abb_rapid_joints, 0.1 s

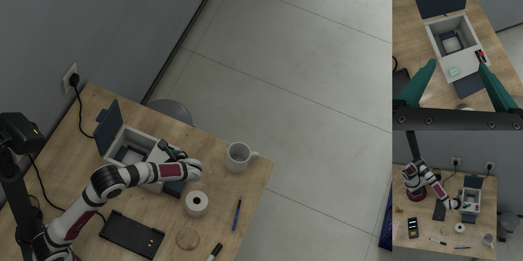R joints -7 30 96 22 76 34, 386 204 1082, -12 61 -78, 95 30 8, 80. Camera 10 -639 2789, 26 45 -85, 93 -36 9
MoveAbsJ [-7.4,30.1,96.5,22.5,76.1,33.5], vmax, fine, tool0;
g_MoveTo 79.9;

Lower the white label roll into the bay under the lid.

MoveAbsJ [2.2,39.1,93.2,27.5,81.8,21.9], vmax, fine, tool0;
